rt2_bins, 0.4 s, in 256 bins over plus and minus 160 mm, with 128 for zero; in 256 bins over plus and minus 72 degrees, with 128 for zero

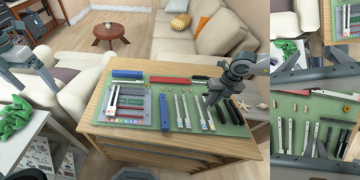R 510 -342 55, 0 0 -100, 0 -100 0, 16. L 395 399 236, 0 0 -100, 0 -100 0, 128. Base. Camera 131 7 586, 64 6 -77, 9 -100 0

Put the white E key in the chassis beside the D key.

0 127 128 111 128 128 128 214 128 128 128 128 128 128 0 128 128 128
